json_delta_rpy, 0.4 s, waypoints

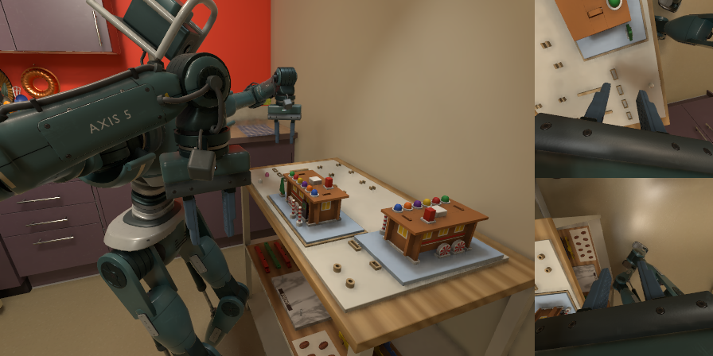R 310 -300 222, 0 0 -100, -76 -65 0, 40. L 282 313 208, 1 0 -100, -100 -8 -1, 40. Base. Camera 483 -604 446, -26 89 -38, 96 28 0

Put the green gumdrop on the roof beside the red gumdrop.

{"right": {"position": {"x": 0.1, "y": 0.0, "z": 0.3}}, "left": {"position": {"x": -30.8, "y": 65.9, "z": 23.0}, "rotation": {"roll": 0.2, "pitch": 0.2, "yaw": 0.0}}}
